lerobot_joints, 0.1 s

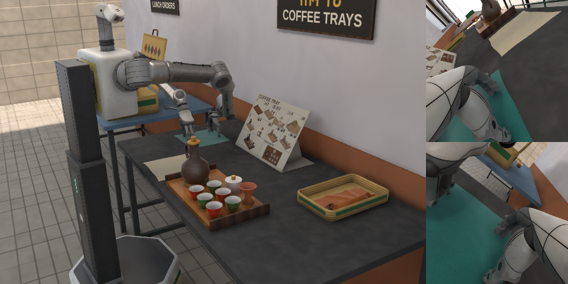R joints 83 19 -125 64 5 19 84, 647 84 22, 1 2 -100, 12 99 2, 78, tips 11 4 134, 26 98 135, 7 98 135, -11 43 71. L joints 65 54 -102 95 -55 27 103, 482 114 21, 0 -1 -100, 13 99 -1, 79, tips 11 -3 134, 26 -99 135, 7 -98 136, -11 -43 71. Torso joints 784. Base. Camera -568 -1825 828, 50 79 -36, 84 -55 -4
{"right_j1.pos": 83.5, "right_j2.pos": 19.3, "right_j3.pos": -125.4, "right_j4.pos": 64.2, "right_j5.pos": 4.6, "right_j6.pos": 19.2, "right_j7.pos": 84.5, "right_grip.pos": 76, "right_thumb_x.pos": 10.9, "right_thumb_y.pos": 3.6, "right_thumb_z.pos": 134.1, "right_index_x.pos": 25.8, "right_index_y.pos": 98.2, "right_index_z.pos": 135.4, "right_middle_x.pos": 6.8, "right_middle_y.pos": 98.3, "right_middle_z.pos": 135.0, "right_ring_x.pos": -10.8, "right_ring_y.pos": 43.4, "right_ring_z.pos": 71.3, "left_j1.pos": 64.9, "left_j2.pos": 53.6, "left_j3.pos": -102.5, "left_j4.pos": 94.8, "left_j5.pos": -55.1, "left_j6.pos": 27.5, "left_j7.pos": 102.8, "left_grip.pos": 76, "left_thumb_x.pos": 10.9, "left_thumb_y.pos": -3.5, "left_thumb_z.pos": 134.1, "left_index_x.pos": 25.6, "left_index_y.pos": -98.7, "left_index_z.pos": 135.3, "left_middle_x.pos": 6.7, "left_middle_y.pos": -98.5, "left_middle_z.pos": 135.6, "left_ring_x.pos": -10.6, "left_ring_y.pos": -43.5, "left_ring_z.pos": 70.9, "t1.pos": 783.7, "forward.pos": 0.0, "left.pos": 0.0, "turn_left.pos": 0.0}

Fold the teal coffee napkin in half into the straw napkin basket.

{"right_j1.pos": 83.4, "right_j2.pos": 19.4, "right_j3.pos": -125.4, "right_j4.pos": 64.1, "right_j5.pos": 4.6, "right_j6.pos": 19.4, "right_j7.pos": 84.3, "right_grip.pos": 75, "right_thumb_x.pos": 10.7, "right_thumb_y.pos": 4.0, "right_thumb_z.pos": 134.2, "right_index_x.pos": 25.8, "right_index_y.pos": 97.9, "right_index_z.pos": 135.3, "right_middle_x.pos": 6.8, "right_middle_y.pos": 98.1, "right_middle_z.pos": 135.0, "right_ring_x.pos": -10.8, "right_ring_y.pos": 43.6, "right_ring_z.pos": 71.3, "left_j1.pos": 65.0, "left_j2.pos": 53.5, "left_j3.pos": -102.6, "left_j4.pos": 94.8, "left_j5.pos": -55.2, "left_j6.pos": 27.4, "left_j7.pos": 103.0, "left_grip.pos": 76, "left_thumb_x.pos": 10.7, "left_thumb_y.pos": -3.5, "left_thumb_z.pos": 134.0, "left_index_x.pos": 25.5, "left_index_y.pos": -98.8, "left_index_z.pos": 135.2, "left_middle_x.pos": 6.7, "left_middle_y.pos": -98.6, "left_middle_z.pos": 135.6, "left_ring_x.pos": -10.6, "left_ring_y.pos": -43.5, "left_ring_z.pos": 71.0, "t1.pos": 783.8, "forward.pos": 0.0, "left.pos": -0.1, "turn_left.pos": 0.0}
